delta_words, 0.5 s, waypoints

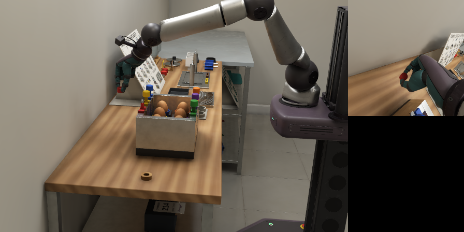R -175 433 1554, -18 98 -11, -56 0 83, 10, tips 15 29 124, 15 63 125, 7 44 64, -10 42 57, -22 42 52. Base. Camera 593, 1 33 95, 100 -3 0

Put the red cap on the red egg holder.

R right 65 up 61 near 131 cw 1 close 10t501510497i501490497m500501498r500501499l500500499 B500500500
